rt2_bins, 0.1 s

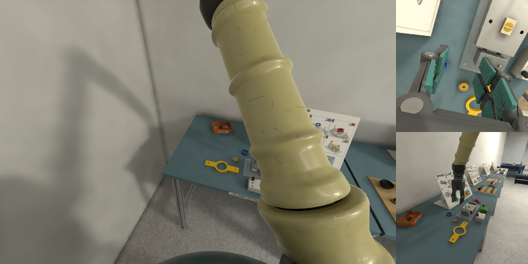R 560 -564 115, -1 0 -100, -76 65 0, 50. Base. Camera 129 -34 698, 72 -30 -63, -39 -92 0

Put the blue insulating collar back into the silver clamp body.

0 141 130 117 128 128 128 140 128 128 128
